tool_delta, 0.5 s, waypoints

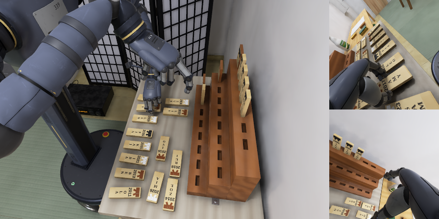R -17 380 421, 0 100 0, 93 0 -36, 96, tips 15 -12 123, 24 105 124, 6 106 125, -10 40 67, -21 39 59. L -96 757 674, 7 100 -3, 13 2 99, 30, tips 15 -24 124, 23 -69 125, 5 -69 125, -10 -40 61, -21 -40 55. Base. Camera 1585, -4 76 65, 100 5 0

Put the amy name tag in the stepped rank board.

R500500500500500500500t500500500i500500500m499500500r500500499l500500500 L448454433501457501485t503470489i499517495m500515494r500499497l500499497 B500500500
